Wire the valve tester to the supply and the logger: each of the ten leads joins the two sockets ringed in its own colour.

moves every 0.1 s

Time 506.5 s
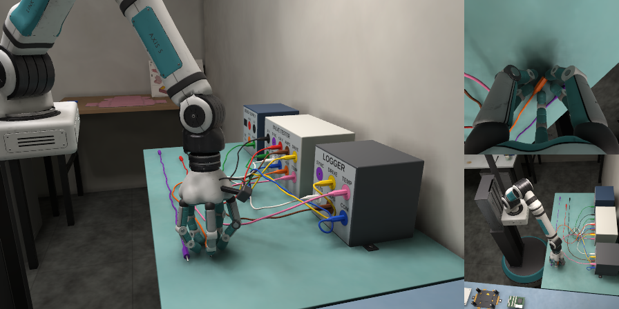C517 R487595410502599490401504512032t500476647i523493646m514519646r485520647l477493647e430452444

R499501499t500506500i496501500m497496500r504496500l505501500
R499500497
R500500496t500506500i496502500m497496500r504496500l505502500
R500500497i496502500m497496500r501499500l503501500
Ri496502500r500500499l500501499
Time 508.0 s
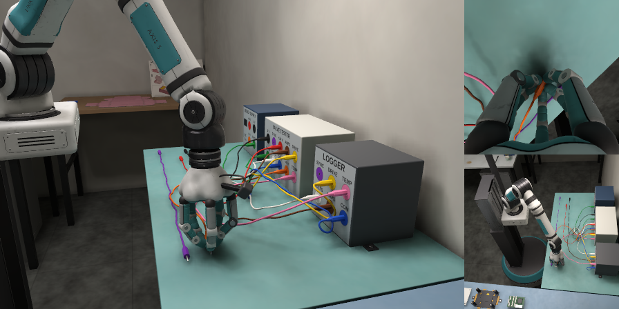C517 R487592409502599490401504512010t500488644i516495645m507509643r493513645l486494645e429451444

R497483509t500519487i471509478m485479481r516474478l528511478
R496480517t500516489i477507483m487483485r513478482l523510483
R495481522t500514491i482506486m489485487r510480485l520510485
R495488515
R498495506t500511494i485505490m491488491r507483489l515509490
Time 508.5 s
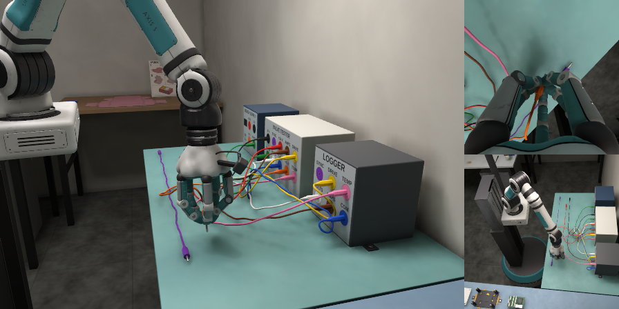C517 R485584417503599490401504512007t500489643i511496643m506508642r495512644l488494644e423445450

R499499500
Rt500511493l515510489
Ri485505489r507483489
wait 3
Ri484505488r506482489
hold
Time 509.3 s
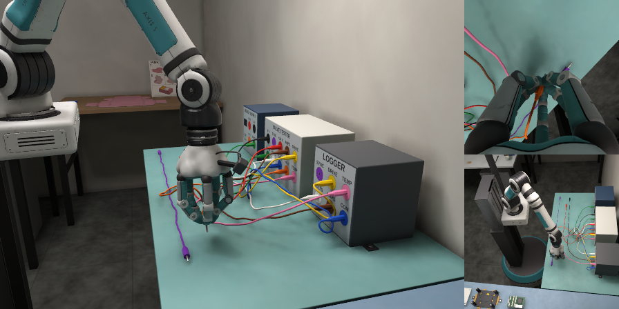C517 R485585417502599490401504512007t500489644i511496643m506508642r494512644l488494644e423445450

R500497506501498499500
R500494513501495498500
R501489526501491496500
R501485540502488494500
R501483548502485492500t500512492i482506486m491487490r507481487l516511488
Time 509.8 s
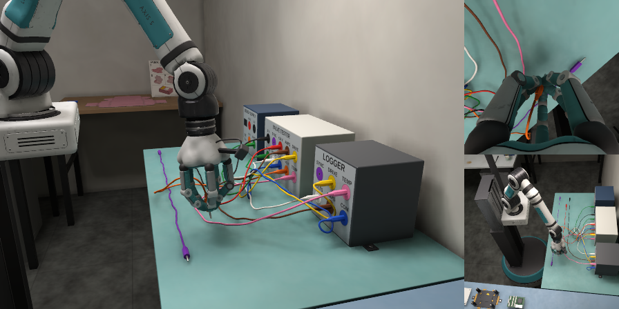C517 R487580428509599493400509500007t500489644i511496643m506509642r494512645l488494644e419441455

R501484552502484492500t500514491i479507483m489484488r508478485l519512486
R500486553502484492500t500516489i477508480m488482485r510476482l522513483
R500488554501484491500t500517488i475508478m487481483r511475480l523514481
R500489555500482491500r511475481
R500491555500481491500l522514482
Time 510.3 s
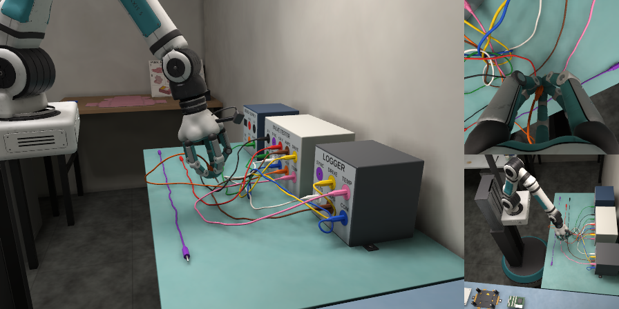C517 R488573457526597499408525469007t500490643i510497643m506508642r494512644l488494644e408434467

R501493554499479491500
R501494554497478491500
R501495555496477491500
R501496555496477491500
R501497554496476491500
